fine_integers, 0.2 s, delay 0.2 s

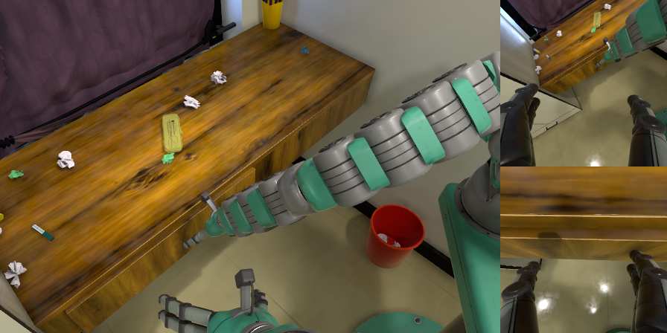R 735 -171 700, 48 -31 -82, -54 -84 0, 126, tips 0 -75 145, 12 75 146, -12 74 147. L 629 147 1014, 51 -53 -67, -86 -38 -35, 126, tips 0 75 145, 12 -74 147, -12 -74 147. Camera 542 359 1598, 9 -64 -76, -99 -14 0
73520,-17119,69983,27270,-8048,8518,12610,0,-7511,14550,1152,7467,14635,-1152,7374,14698,62901,14684,101364,22026,-16642,12047,12610,0,7515,14544,1151,-7410,14652,-1151,-7410,14652

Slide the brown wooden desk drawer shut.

74768,-18128,69886,27348,-7934,8573,12569,0,-7501,14555,1152,7371,14633,-1151,7370,14702,62902,14681,101367,22025,-16645,12037,12610,0,7515,14544,1151,-7409,14652,-1151,-7410,14653
